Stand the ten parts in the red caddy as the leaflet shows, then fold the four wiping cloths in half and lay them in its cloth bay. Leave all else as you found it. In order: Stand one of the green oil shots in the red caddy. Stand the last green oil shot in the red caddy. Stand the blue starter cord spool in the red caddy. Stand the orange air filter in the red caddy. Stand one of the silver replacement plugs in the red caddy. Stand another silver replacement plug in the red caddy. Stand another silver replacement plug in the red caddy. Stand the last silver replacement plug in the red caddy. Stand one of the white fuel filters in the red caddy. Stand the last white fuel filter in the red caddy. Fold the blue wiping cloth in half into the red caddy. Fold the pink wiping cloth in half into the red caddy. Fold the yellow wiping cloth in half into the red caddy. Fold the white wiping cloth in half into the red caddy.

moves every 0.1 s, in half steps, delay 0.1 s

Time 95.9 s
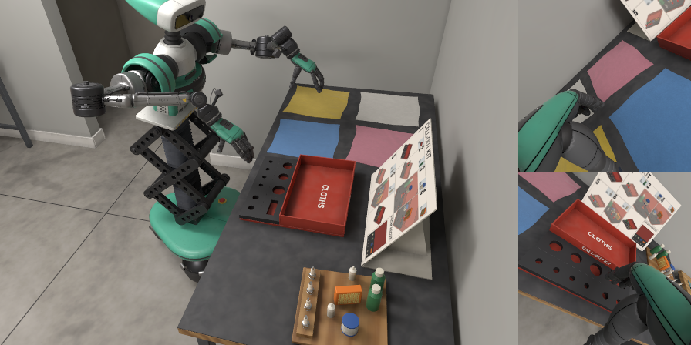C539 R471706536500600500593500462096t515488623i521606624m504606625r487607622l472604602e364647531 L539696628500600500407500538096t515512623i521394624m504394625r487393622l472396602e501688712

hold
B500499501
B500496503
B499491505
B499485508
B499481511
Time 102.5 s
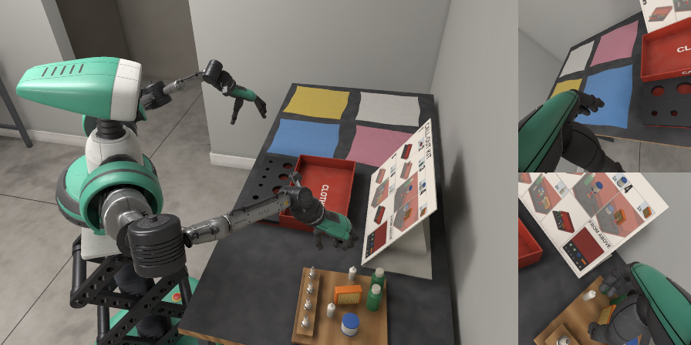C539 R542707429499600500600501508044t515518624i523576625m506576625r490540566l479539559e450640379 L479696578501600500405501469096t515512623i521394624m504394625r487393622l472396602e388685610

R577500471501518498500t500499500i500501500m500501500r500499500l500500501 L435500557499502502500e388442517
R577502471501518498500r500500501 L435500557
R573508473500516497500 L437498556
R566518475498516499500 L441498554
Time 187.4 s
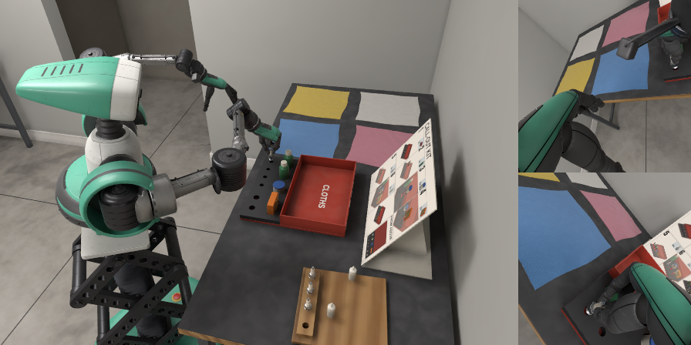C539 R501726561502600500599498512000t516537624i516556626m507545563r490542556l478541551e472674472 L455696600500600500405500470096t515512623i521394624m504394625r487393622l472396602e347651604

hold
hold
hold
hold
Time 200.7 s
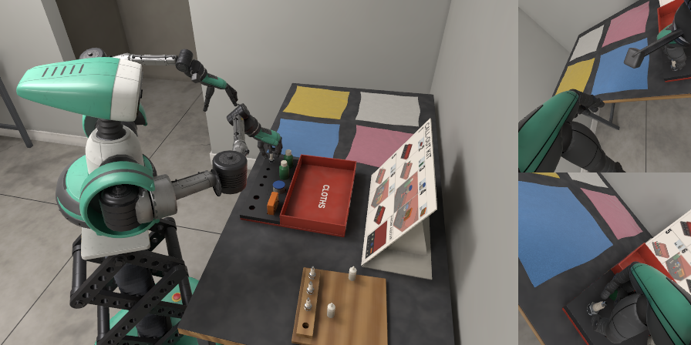C539 R501729561503600500599497512015t515526624i515568625m506543572r490540564l478540558e472676472 L455696600500600500405500470096t515512623i521394624m504394625r487393622l472396602e347651604

Rm500500502r500500502
hold
Rm500500501
Rl501499501
R500498500
R500490500
R500480500
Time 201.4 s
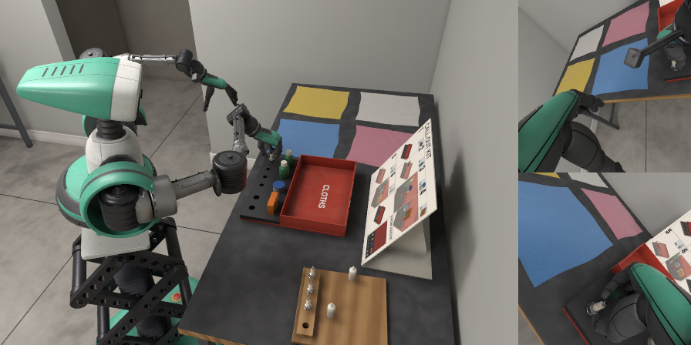C539 R501729561503600500599497512015t515526624i515568625m506543574r490540566l479539560e472676472 L455696600500600500405500470096t515512623i521394624m504394625r487393622l472396602e347651604

R500462500
R500446497
R500428490
R500422478e513462478
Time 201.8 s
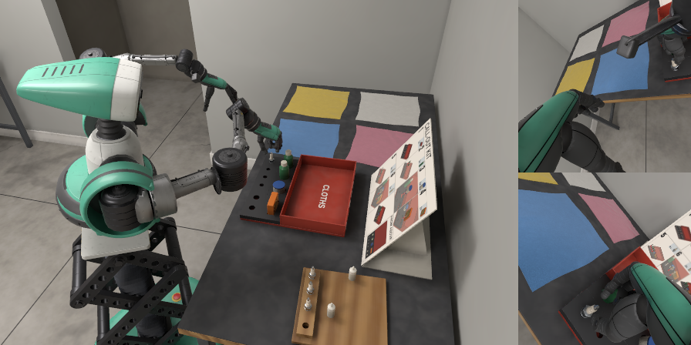C539 R501720561503600500599497512015t515526624i515568625m506543574r490540566l479539560e473672471 L455696600500600500405500470096t515512623i521394624m504394625r487393622l472396602e347651604

R503444446e528472446
R505476413499498502500e540490415
R506494397500498503500e539502398
R508498394e531504400
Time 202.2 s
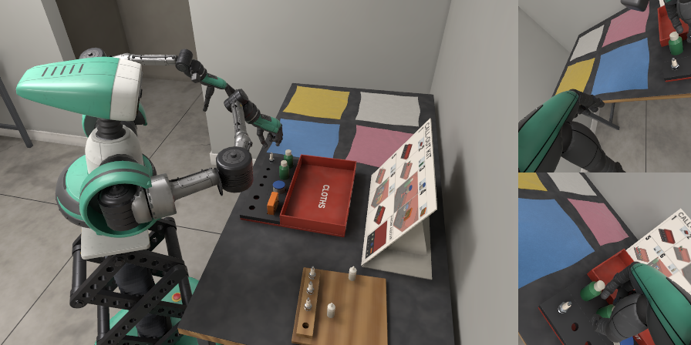C539 R502710547503600500599497513015t515526624i515568625m506543574r490540566l479539560e480668455 L455696600500600499405500470096t515512623i521394624m504394625r487393622l472396602e347651604

R507500395e522506398
R505502396e515506398
R505502396498498503500e506504397
R507502395e499504394
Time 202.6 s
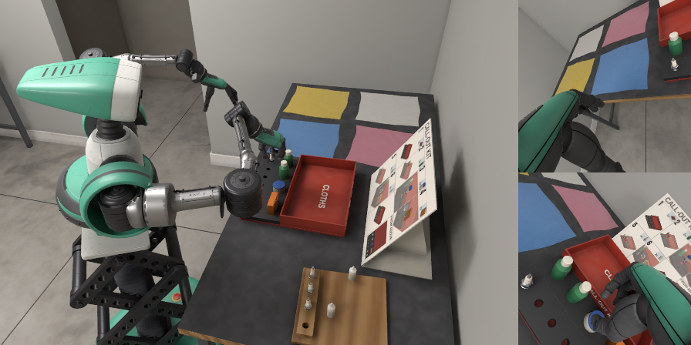C539 R503710525503600501599497513015t515526624i515568625m506543574r490540566l479539560e483669433 L455696600500600499405500470096t515512623i521394624m504394625r487393622l472396602e347651604

R507500395e490504395
R506500394e483504395
R505500396499500502500e475500397
R506502397499498504500
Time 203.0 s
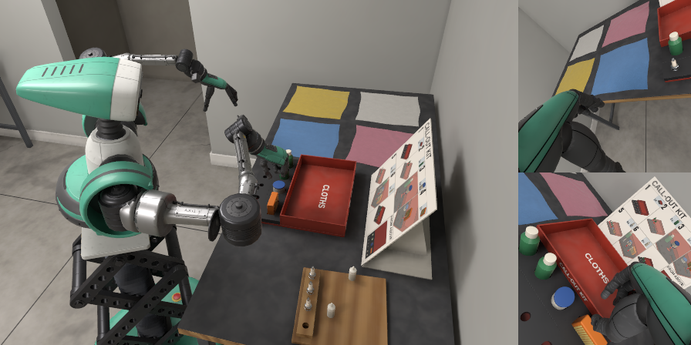C539 R504710503502600501599498514015t515526624i515568625m506543574r490540566l479539560e480670411 L455696600500600499405500470096t515512623i521394624m504394625r487393622l472396602e347651604

R508500398
R507500395
R509498396
R511500398
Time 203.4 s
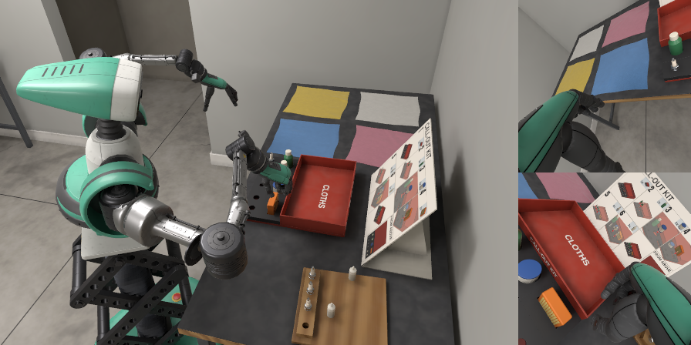C539 R506710481501600501599499515015t515526624i515568625m506543574r490540566l479539560e469670390 L455696600500600500405500470096t515512623i521394624m504394625r487393622l472396602e347651604

R513502397
R515502395499502502500
R516502397499504502500
R518502398500506500500
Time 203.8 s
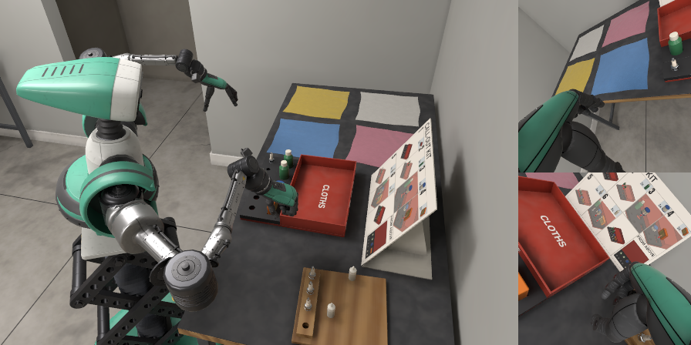C539 R509710459500600500599500514015t515526624i515568625m506543574r490540566l479539560e452670373 L455696600500600500405500470096t515512623i521394624m504394625r487393622l472396602e347651604

R519502399500506500500
R521502400500506500500
R521504400500506500500
R522504398500506500500
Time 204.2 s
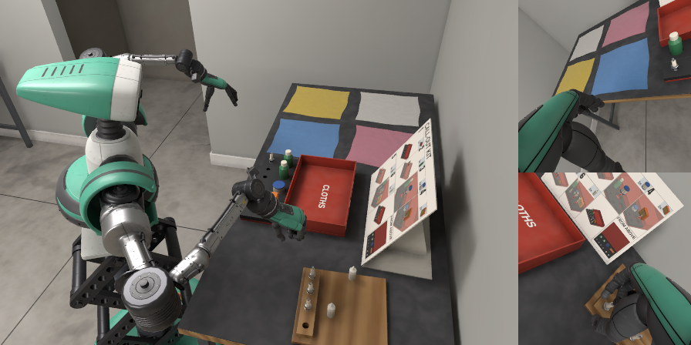C539 R513711438500600500600500510015t515526624i515568625m506543574r490540566l479539560e436667365 L455696600500600500405500470096t515512623i521394624m504394625r487393622l472396602e347651604

R522504398500506500500e442498479
R521504400500506500500
R522510406500506500500
R522522413500506500500
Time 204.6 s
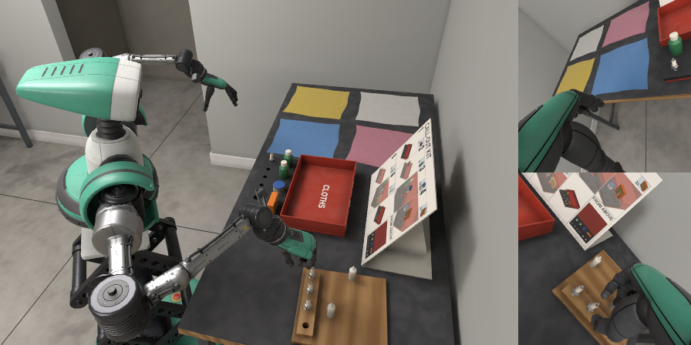C539 R517712416500600500600500506015t515526624i515568625m506543574r490540566l479539560e424667362 L455696600500600500405500470096t515512623i521394624m504394625r487393622l472396602e347651604

R518536439
R511546466
R506540487
R502526497
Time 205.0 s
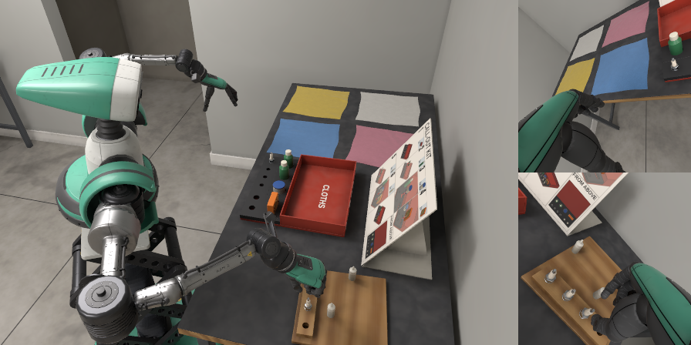C539 R521720405500600501600500504015t515526624i515568625m506543574r490540566l479539560e422666361 L455696600500600500405500470096t515512623i521394624m504394625r487393622l472396602e347651604

hold
hold
hold
R500504500t500502500i500498500
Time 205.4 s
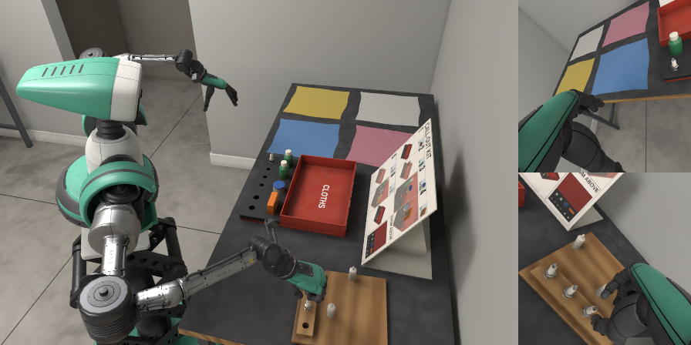C539 R521722405500600501600500504015t515526624i515568625m506543574r490540566l479539560e422666361 L455696600500600500405500470096t515512623i521394624m504394625r487393622l472396602e347651604

R501508498t500504499i501496499l500500499
R501516498t501514496i502486496m500501498r500500498l500501498
R501522498498502499500t500501500i500499500m500501501r499500500l500501500
R500528500t501509498i501491498m500500499r500500499l500500499
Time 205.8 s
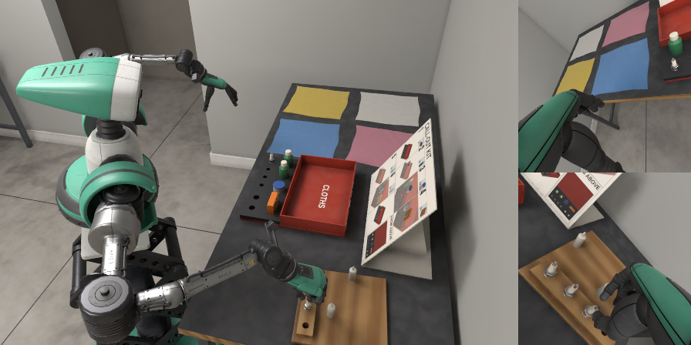C539 R521726405500600500600500503002t516535622i517559623m506544573r490540565l479539559e423666361 L455696600500600500405500470096t515512623i521394624m504394625r487393622l472396602e347651604

R500526500t499494502i499506502m500500502r500500501l500500501
R500520500t500503499i500496499m500500499r501500500l501500500
R500512500t499493502i499506502m500500501r500500501l500500501
Ri499504501
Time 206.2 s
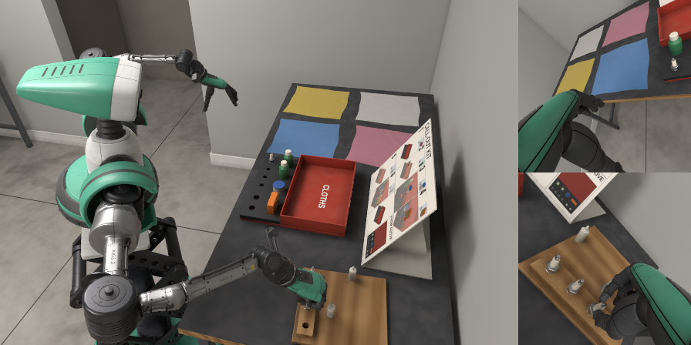C539 R521730405500600500600500503004t516533623i516560624m506544573r490540566l479539559e424666362 L455696600500600500405500470096t515512623i521394624m504394625r487393622l472396602e347651604

hold
Rt500502500i500499500
Rt500505500i500496500
Rt500505500
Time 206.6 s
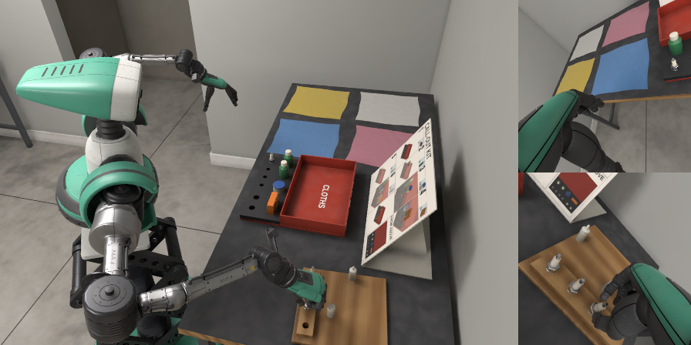C539 R521730405500600500600500503007t515531624i516563625m506543574r490540566l478539560e424666362 L455696600500600500405500470096t515512623i521394624m504394625r487393622l472396602e347651604

Rt500504500i500496500
Rt500504500i500496500
Rt500504500i501496500
Rt500504500i501495500
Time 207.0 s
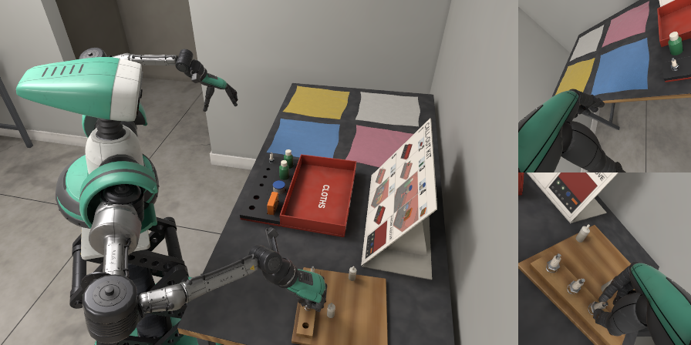C539 R521730405500600500600500503000t515536624i516558626m506543574r490540566l478539560e424666362 L455696600500600500405500470096t515512623i521394624m504394625r487393622l472396602e347651604

Rt500499500i500498500
Rt501512496i502488496m500500499r500500499l501500499
Rt503524490i504477489m500500497r500500497l501500497
Rt504533484i506470483
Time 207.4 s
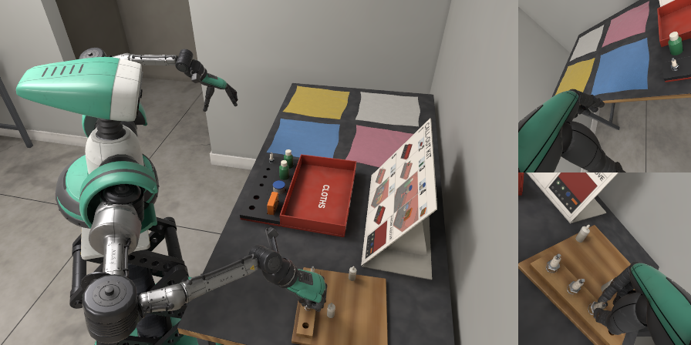C539 R521730405500600500600500503000t515537624i517556625m506543573r490540565l479539559e424666362 L455696600500600500405500470096t515512623i521394624m504394625r487393622l472396602e347651604

Rt504531484m500500497r500500497
Rt504532484i505470484m500500497r500500497l501500498
Rm500500497l501501498
Rm500500497r500500497l501501498
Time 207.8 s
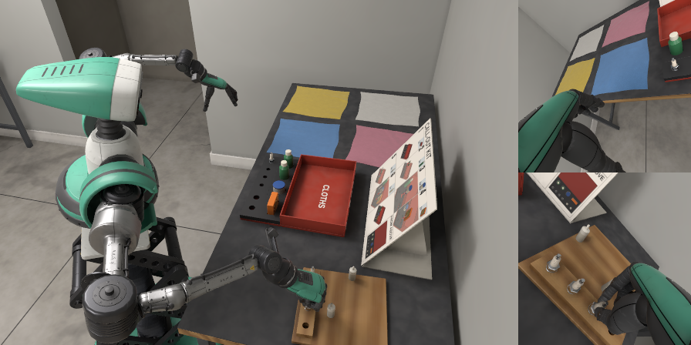C539 R521730405500600500600500503000t514539624i517556625m506544569r490540561l479540556e424666362 L455696600500600500405500470096t515512623i521394624m504394625r487393622l472396602e347651604

Rt506531485i506470483m500500497r500500497l500500498
hold
Rm500500497r500501497l500500498
hold
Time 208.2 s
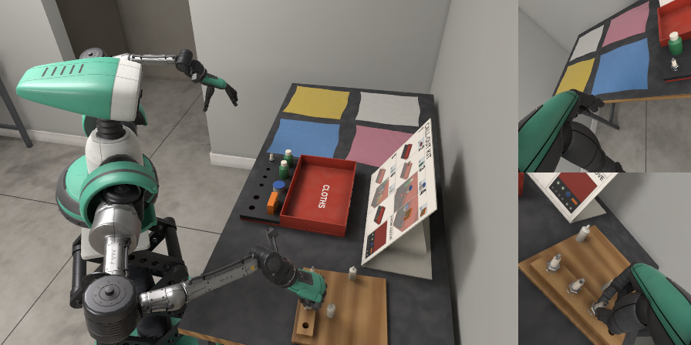C539 R521730405501600500600499503000t514538624i516555625m506544566r490540558l479540553e424666362 L455696600500600500405500470096t515512623i521394624m504394625r487393622l472396602e347651604

hold
Rm500501498r499501499l500501499
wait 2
R500492500t507531484r500502499l500501499
R500482500
R499464502
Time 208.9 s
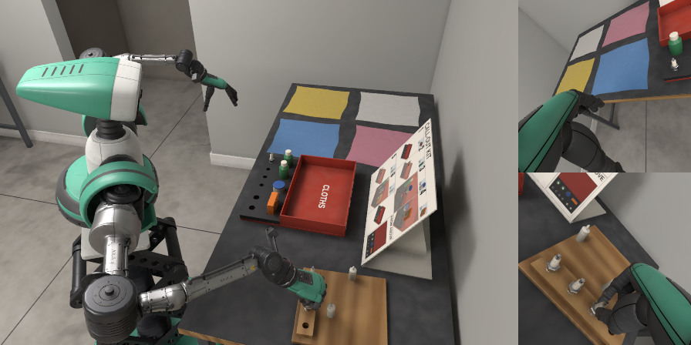C539 R521729405500600500600500503000t514538624i516555625m506545563r490542556l478542551e423666362 L455696600500600500405500470096t515512623i521394624m504394625r487393622l472396602e347651604

R498446503
R495430511500498500500
R492426526e504508501
R481446555499494502500t508531485m500500499
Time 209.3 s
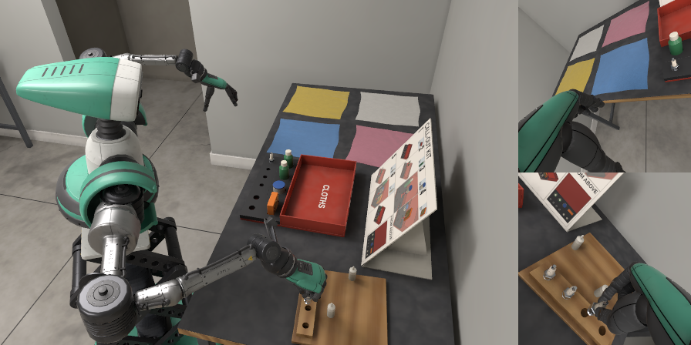C539 R520717406501600500600499503000t514539623i516556625m506545563r490543556l478542551e422666361 L455696600500600500405500470096t515512623i521394624m504394625r487393622l472396602e347651604

R473472581500490503500
R469490593500490503500
R467494596500490500500
R467494596500490500500
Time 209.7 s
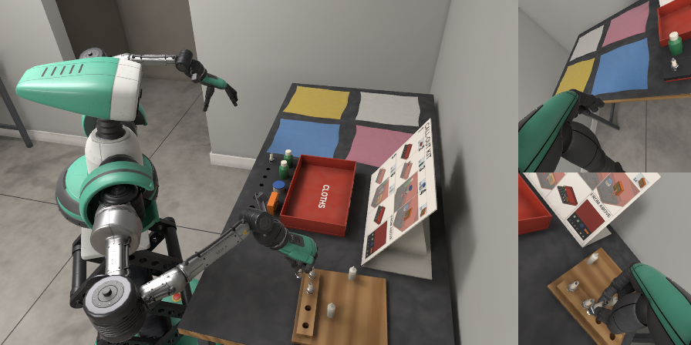C539 R514711426500600500599500510000t516538624i516555625m506545563r490543556l478542551e429667363 L455696600500600500405500470096t515512623i521394624m504394625r487393622l472396602e347651604

R467494596500490500500
R471494597500490500500
R473496598502490501500
R476496598502492501500
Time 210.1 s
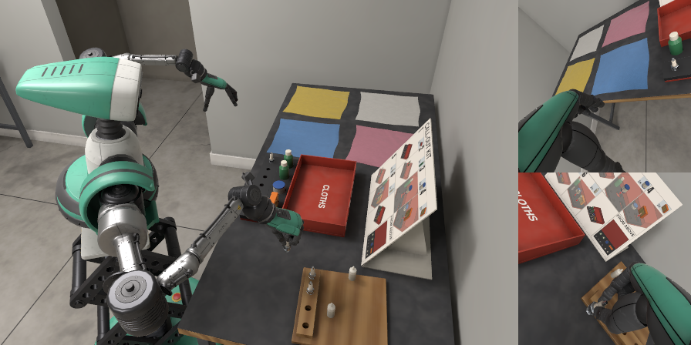C539 R508711444500600500599500517000t517538624i516555625m506545563r490543556l478542551e441668367 L455696600500600500405500470096t515512623i521394624m504394625r487393622l472396602e347651604

R477496599500494500500
R482496599
R486498600500500500500e587502568
R488498601500502500500
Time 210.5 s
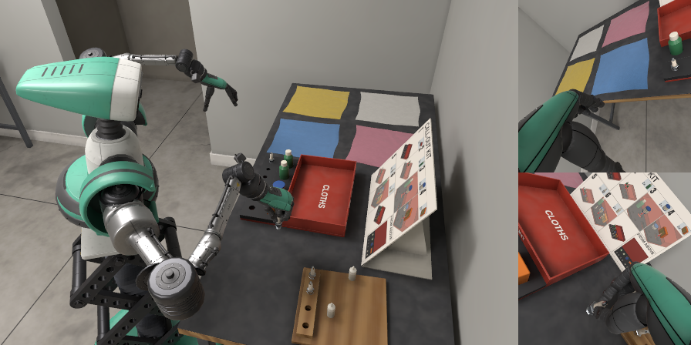C539 R504710465500600500598500520000t517538624i516555625m506545563r490543556l478542551e459670379 L455696600500600500405500470096t515512623i521394624m504394625r487393622l472396602e347651604

R488498601500502500500
R491498601500502500500
R493500600500504500500
R493500600e553496603
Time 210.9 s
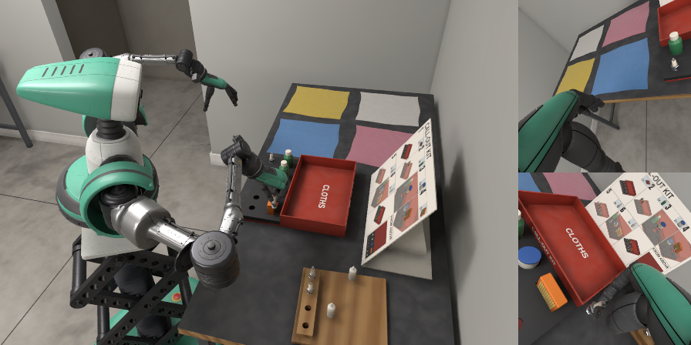C539 R502710489499600500598501518000t517538624i516555625m506545563r490543556l478542551e475670399 L455696600500600500405500470096t515512623i521394624m504394625r487393622l472396602e347651604

R492500602500502500500
R493498600500502500500
R493498600501502498500t503531484
R492500599501502498500
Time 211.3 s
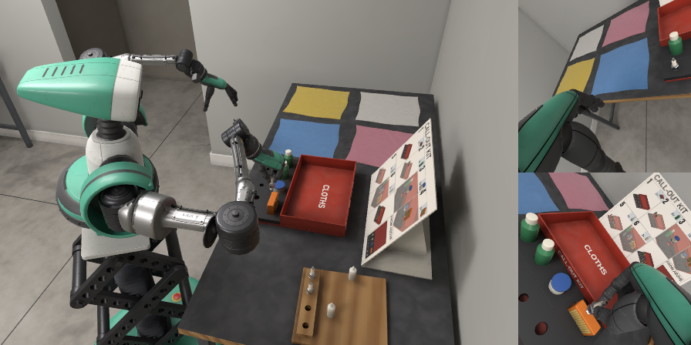C539 R500710508499600499599501516000t517538624i516555625m506545563r490543556l478542551e482670421 L455696600500600500405500470096t515512623i521394624m504394625r487393622l472396602e347651604

R491500601501502498500e507492605
R493500600500504500500e499490602
R493498600e492492602
R493498600503502500500e486496597
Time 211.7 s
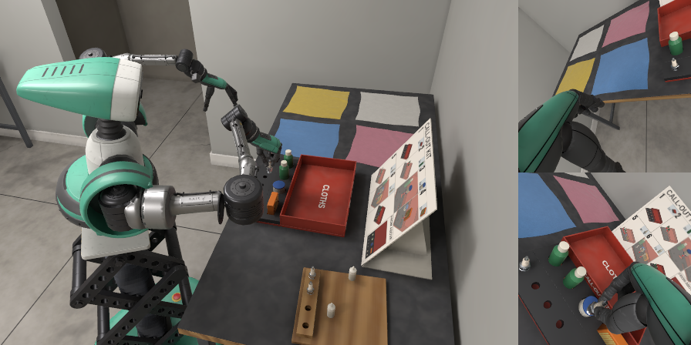C539 R499710529499600499599501514000t516538624i516556625m506545563r490543556l478542551e483669444 L455696600500600500405500470096t515512623i521394624m504394625r487393622l472396602e347651604

R493504597e479498593
R494526579501502498500
R495550555
R499562529
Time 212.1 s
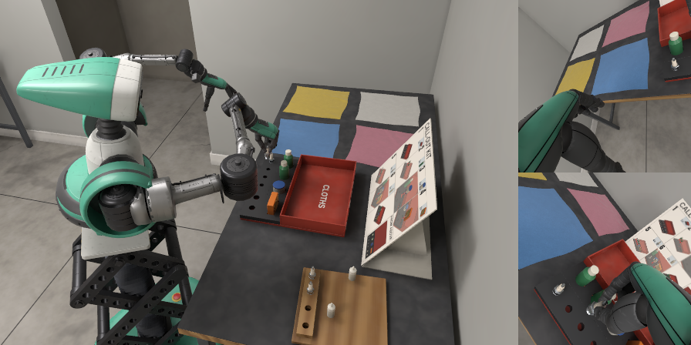C539 R498714548499600499599501513000t516538624i516556625m506545563r490543556l478542551e478670461 L455696600500600500405500470096t515512623i521394624m504394625r487393622l472396602e347651604

R503558507
R502542497
R501526496
hold
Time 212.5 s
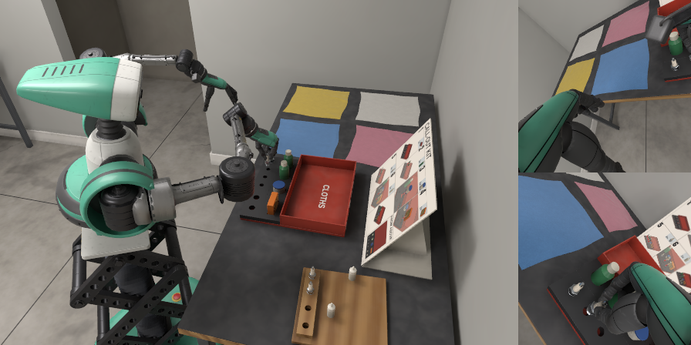C539 R498724550499600500599501513000t516538624i516556625m506545563r490543556l478542551e478675461 L455696600500600500405500470096t515512623i521394624m504394625r487393622l472396602e347651604

R500502500
hold
hold
R498500499
R497504500500500493500
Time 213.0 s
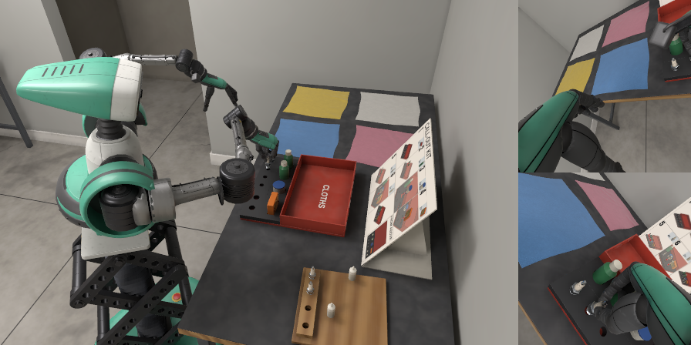C539 R498725550500600500599501513000t516538624i516556625m506545563r490543556l478542551e478675461 L455696600500600500405500470096t515512623i521394624m504394625r487393622l472396602e347651604

R496508499501500488500
R496506499501500491500
hold
R501502498
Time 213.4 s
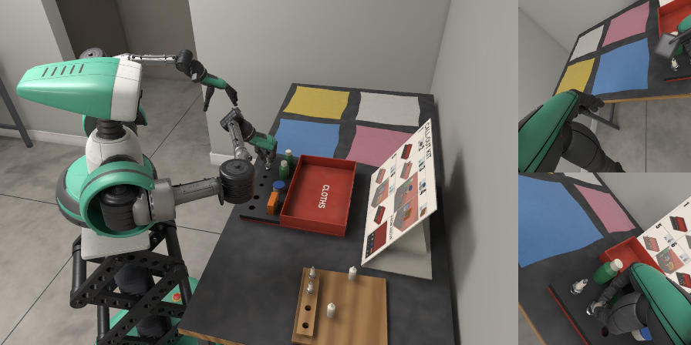C539 R497726550505600501599495513000t516538624i516556625m506545563r490543556l478542551e478676461 L455696600500600500405500470096t515512623i521394624m504394625r487393622l472396602e347651604

R501506498
R500508500
R500498500
Rt504530486i507469483
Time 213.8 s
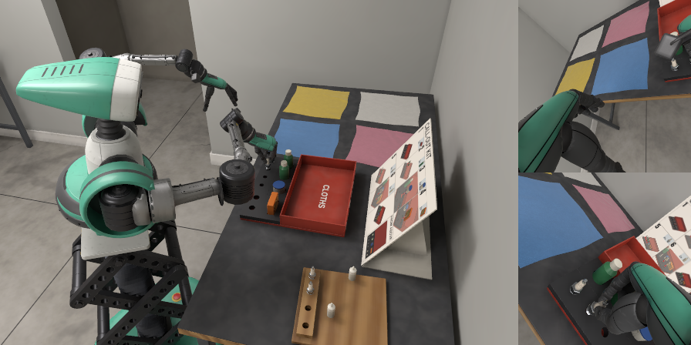C539 R497727550505600501599495512000t516539623i516556625m506545563r490543556l478542551e478676461 L455696600500600500405500470096t515512623i521394624m504394625r487393622l472396602e347651604

R500500500
hold
hold
hold
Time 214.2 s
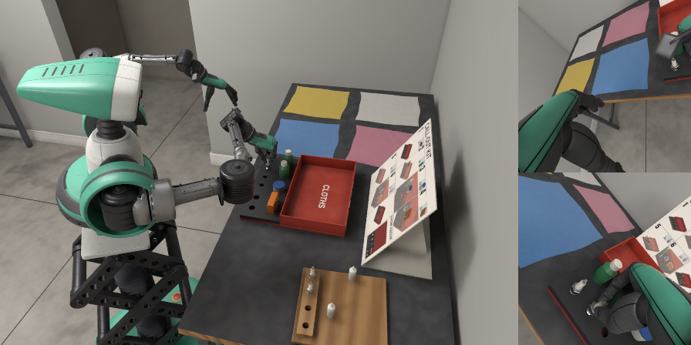C539 R497726550505600501599495513000t516539624i516556625m506545563r490543556l478542551e478676461 L455696600500600500405500470096t515512623i521394624m504394625r487393622l472396602e347651604

hold
R500498500
R500496500
hold
